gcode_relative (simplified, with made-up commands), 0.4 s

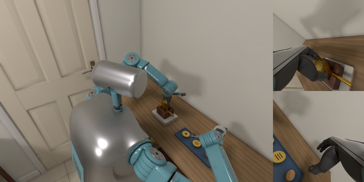R 519 -273 967, 33 -2 -94, 93 18 32, 65, tips 15 7 125, 21 87 125, 4 86 125. L 522 114 957, 1 0 -100, -54 -84 0, 50, tips 17 -13 125, 22 -77 125, 4 -79 125. Base. Camera -109 -479 1676, 44 68 -59, 83 -56 -3

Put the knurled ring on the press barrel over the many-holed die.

T2 G91 G1 X-3.4 Y-2.5 Z-0.2 A-0.1 B0.2 C-49.0 S35.4
T2 M100 (thumb) -0.9 -0.6 -0.8
T2 M100 (middle) 0.8 -1.0 0.2
